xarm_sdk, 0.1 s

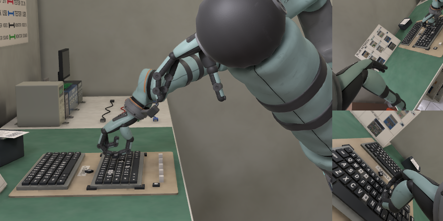R 621 -244 856, 1 0 -100, 98 18 1, 5, tips 15 25 90, 15 50 92, 5 37 56. L 384 128 1064, 0 0 -100, -100 0 0, 81, tips 13 10 103, 18 -89 104, 3 -90 105. Base. Camera 274 975 1183, 17 -97 -17, -98 -17 -1
right.set_servo_cartesian([621.0, -243.7, 855.7, 179.6, 0.1, 100.2])
right.set_gripper_position(55)
right.move_thumb(14.9, 25.4, 90.4)
right.move_index(15.1, 49.8, 91.5)
right.move_middle(5.3, 36.6, 55.9)
left.set_servo_cartesian([384.2, 128.3, 1063.9, 179.9, 0.0, -90.1])
left.set_gripper_position(850)
left.move_thumb(12.8, 10.4, 103.3)
left.move_index(17.8, -89.1, 104.2)
left.move_middle(3.4, -89.6, 105.2)
base.move(0.0, 0.0, 0.0)

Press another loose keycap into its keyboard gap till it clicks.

right.set_servo_cartesian([614.9, -267.0, 850.9, 179.8, -0.1, 100.7])
right.set_gripper_position(0)
right.move_thumb(15.3, 28.6, 89.2)
right.move_index(15.3, 46.8, 90.2)
right.move_middle(5.2, 36.6, 55.8)
left.set_servo_cartesian([384.0, 127.9, 1064.1, 179.9, 0.0, -90.0])
base.move(0.2, 0.0, 0.0)
